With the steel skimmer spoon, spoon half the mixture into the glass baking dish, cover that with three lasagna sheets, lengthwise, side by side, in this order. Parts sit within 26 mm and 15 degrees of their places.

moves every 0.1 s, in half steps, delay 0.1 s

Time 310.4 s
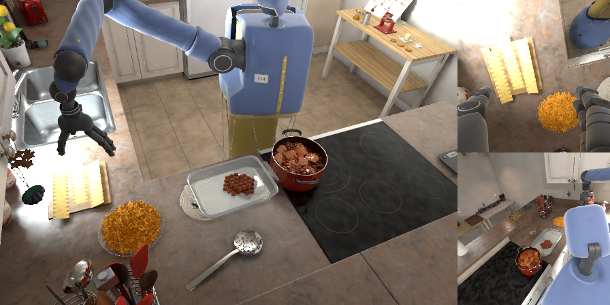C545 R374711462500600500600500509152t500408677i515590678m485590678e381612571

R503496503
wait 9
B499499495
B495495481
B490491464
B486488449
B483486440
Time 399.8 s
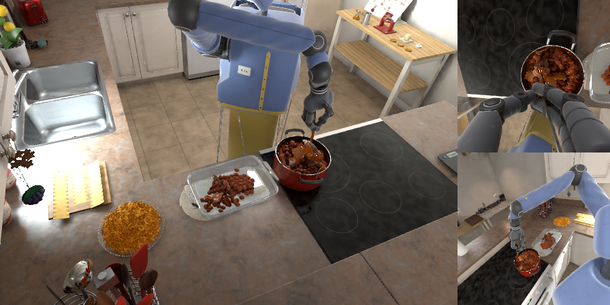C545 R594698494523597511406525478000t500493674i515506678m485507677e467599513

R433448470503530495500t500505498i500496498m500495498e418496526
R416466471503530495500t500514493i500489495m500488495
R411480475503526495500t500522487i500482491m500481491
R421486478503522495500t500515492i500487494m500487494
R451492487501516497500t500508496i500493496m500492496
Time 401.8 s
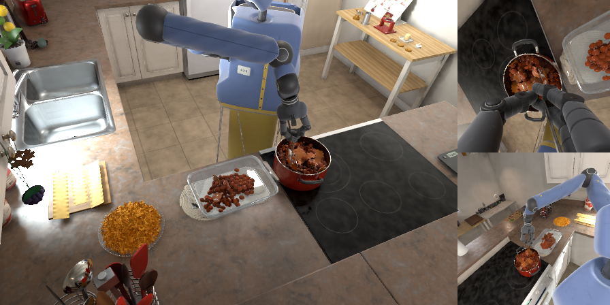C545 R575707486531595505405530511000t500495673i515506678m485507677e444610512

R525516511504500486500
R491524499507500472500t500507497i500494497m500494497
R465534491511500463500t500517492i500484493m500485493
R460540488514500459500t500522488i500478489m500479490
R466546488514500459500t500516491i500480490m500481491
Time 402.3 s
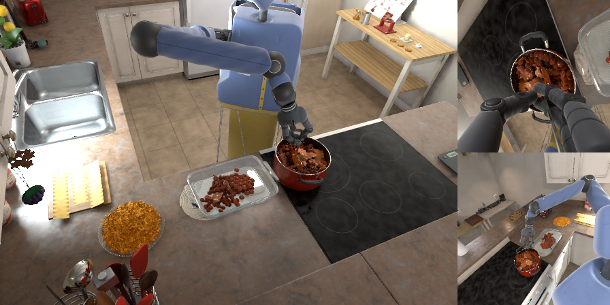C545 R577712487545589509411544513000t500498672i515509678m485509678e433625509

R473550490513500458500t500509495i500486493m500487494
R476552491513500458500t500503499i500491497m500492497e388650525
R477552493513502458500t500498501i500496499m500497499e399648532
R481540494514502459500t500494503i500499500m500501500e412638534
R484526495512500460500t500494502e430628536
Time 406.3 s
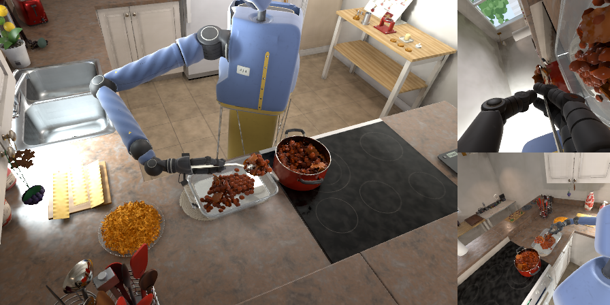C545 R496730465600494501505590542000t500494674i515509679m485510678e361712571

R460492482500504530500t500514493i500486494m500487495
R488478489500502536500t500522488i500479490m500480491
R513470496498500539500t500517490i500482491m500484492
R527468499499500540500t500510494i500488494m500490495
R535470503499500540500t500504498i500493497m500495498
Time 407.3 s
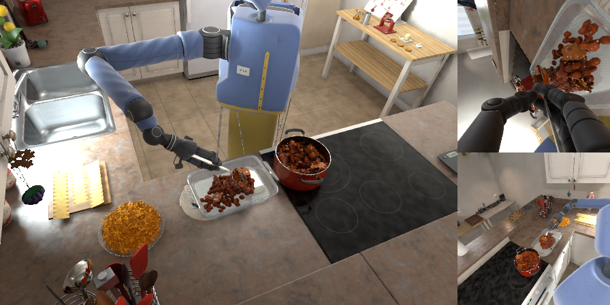C545 R496722460584554497451577541000t500495674i515508679m485509678e364672558

R560454503501498540500t500509496i500490496m500491496e561396431
R562460502499500540500t500518490i500483491m500484492e570398432
R565466503498500539500t500521488i500480490m500482491e580402431
R566468503500500538500t500514492i500486493m500488494
R568474502501500540500t500507497i500491496m500493497
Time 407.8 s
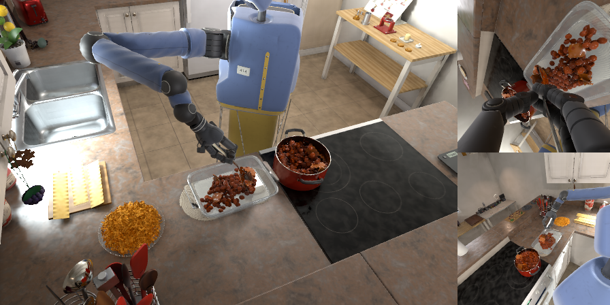C545 R511713461560580497428555541000t500498673i515506678m485507677e381646541

R568480502501500540500t500501499i500496498m500498499
R571484503500500538500t500495502i500501500m500502501
R569490504500500538500
R558496503498500532500
R547498503498500526500i500499500e600438472
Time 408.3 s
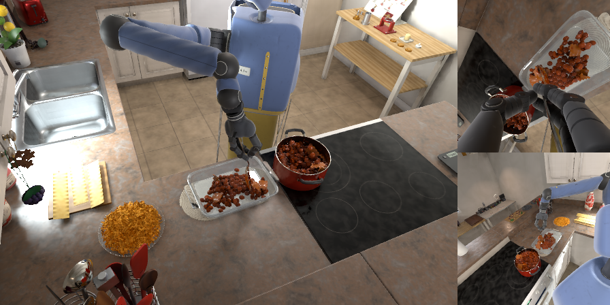C545 R527709461529596498413527541000t500495674i515508678m485509678e411622523

R527498504499500515500t500504498i500495498m500496498e566452490
Rt500514493i500487494m500489495e531476498
R503498503501500502500t500522487i500481490m500482491
Rt500514492i500486493m500488494
R504498501t500507496i500491496m500493497
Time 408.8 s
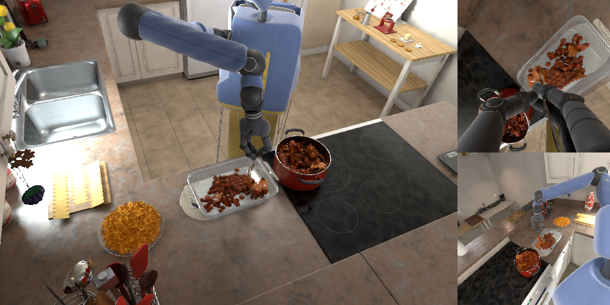C545 R533709461516599497410516541000t500497673i515506678m485506677e426612520

Rt500501499i500496498m500498499
Rt500496502i500501501m500503501
hold
Rt500497501
hold
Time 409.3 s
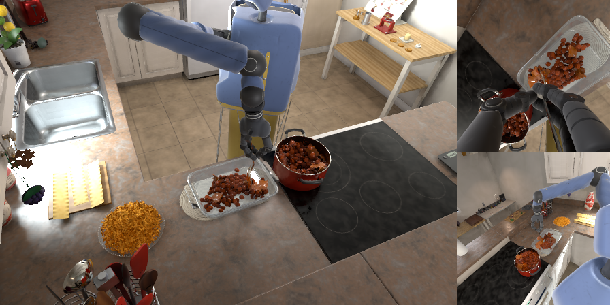C545 R533709461516599497410516541000t500495674i515508679m485508677e426612519

Rt500499500
Rt500506497i500494497m500495498
Rt500515492i500486493m500487494
Rt500521488i500482490m500483491
Rt500513493i500487494m500488495
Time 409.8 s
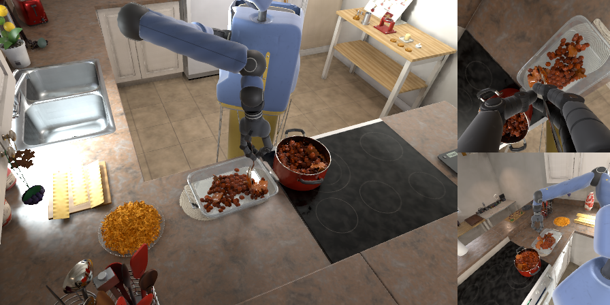C545 R533709461516599497410516541000t500496673i515506678m485507677e426612519

Rt500506497i500492497m500494498
Rt500501500i500497499m500499500
Rt500495502i500501501m500502501
Ri500501500
R505492503500498500500m500502500
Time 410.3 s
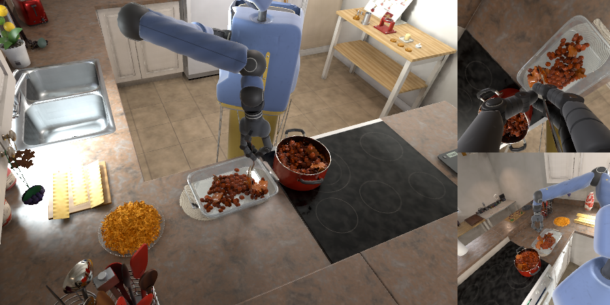C545 R533709461516599497410516541000t500495674i515507679m485508678e426612519

R515462506500492500500m500501500
R527432510500486500500t500503498i500496498m500497498
R541426514500476500500t500513493i500488494m500489495
R551438519500466500500t500521488i500481490m500483491
R554454517500462500500t500518490i500484492m500485493
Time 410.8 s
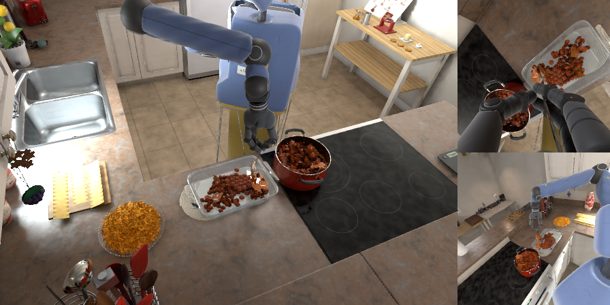C545 R539697463517599500405516528000t500496673i515506677m485506677e433604521

R552466516500462500500t500511495i500489495m500491496e549470500
R548470517500462500500t500504498i500494497m500495498
R549468519502462499500t500499501i500499500m500500501
R553468520502462499500t500496502i500501501m500503501
R557472519500462500500
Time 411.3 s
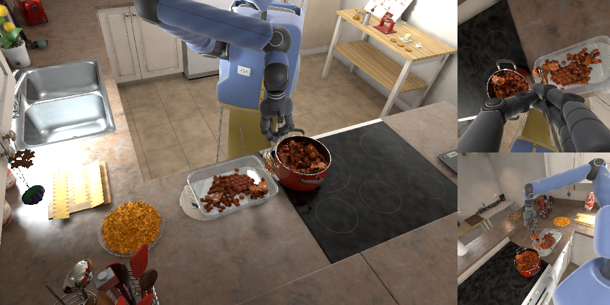C545 R551689467516599505401517497000t500496673i515506678m485507677e444597522

R564480521499462498500
R574486526499462498500
R585496526500462500500
R590506529500464500500t500508496i500492496m500493497
R581524527502470499500t500517490i500485492m500486493
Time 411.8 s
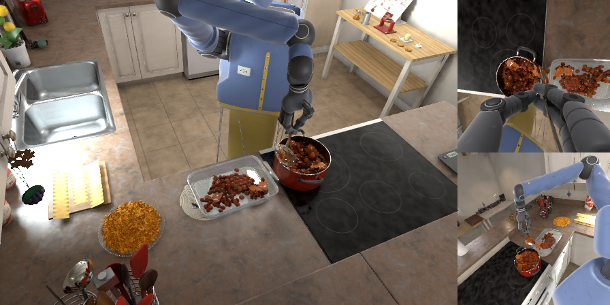C545 R569684473514598511409517462000t500494674i515508679m485509678e461591521

R563542523502476499500t500519489i500483491m500484492
R535560516t500511494i500489495m500490496
R515568512499496498500t500505497i500494497m500495498
R503568509503500495500t500499500i500499499m500500501
R503562508504502494500t500496502i500501501m500503501
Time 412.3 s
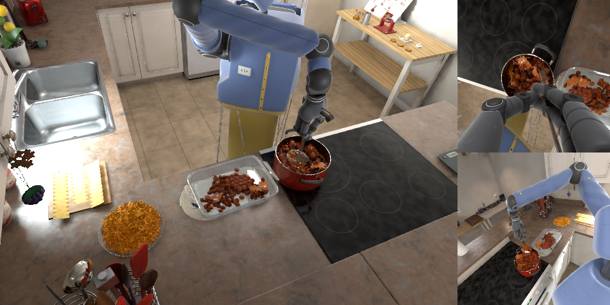C545 R582697478512598514417517447000t500497672i515506678m485506677e472596515

R504550511507510496500
R510538516507518496500
R510526518506528494500
R509514520504536494500m500501500
R508504525504538494500e456536488
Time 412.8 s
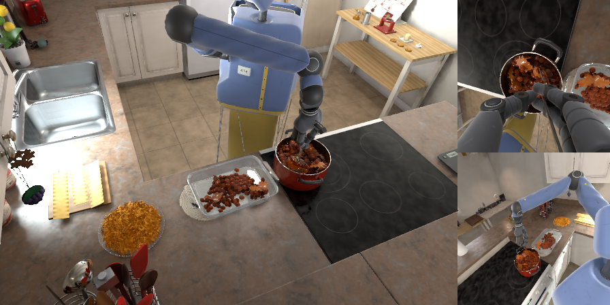C545 R584710481520596518411525462000t500494674i515508679m485508677e463611506

R512504528506538494500t500503499i500496498m500497499
R515502531506538492500t500513494i500487494m500489496
R515502533506538492500t500521488i500480489m500482491
R514502535507538489500t500518490i500481491m500483492
R512506534509534484500t500510495i500486494m500488495
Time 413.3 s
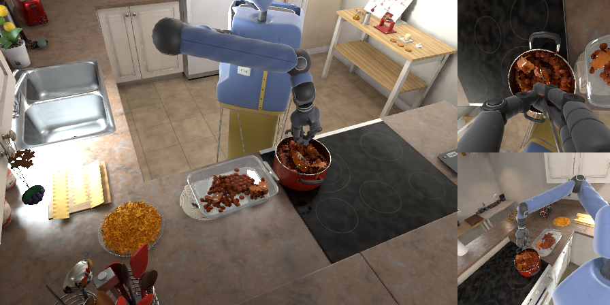C545 R586711487528595513405530492000t500499672i515508678m485508677e456617504

R491516516513522475500t500503498i500491496m500493497
R472524499516510465500t500498501i500496499m500498500
R460534488516502461500t500495502i500499500m500501500
R462540488516500459500
R469546489517500458500
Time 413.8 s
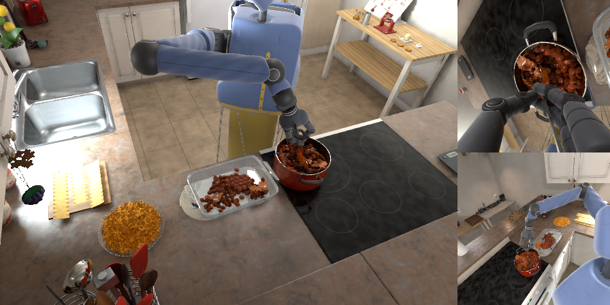C545 R582715489550585515413548512000t500497673i515508679m485509678e433639503

R473548490518500460500i500498499
R476546491516498461500m500499500
R479540494514498461500t500508496i500490496m500492497e419632536
R482522496515500463500t500517491i500482492m500485494e431614538
R482506498515500463500t500521488i500478489m500481491
